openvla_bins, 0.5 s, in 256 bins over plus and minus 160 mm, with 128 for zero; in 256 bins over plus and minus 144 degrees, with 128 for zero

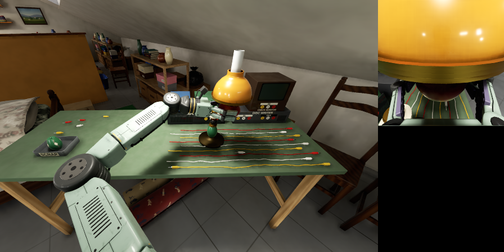R 172 -71 600, 99 8 12, 6 57 -82, 93. Base. Camera 1312, 0 -82 -58

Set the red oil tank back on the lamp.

102 95 169 128 124 125 181 128 128 128
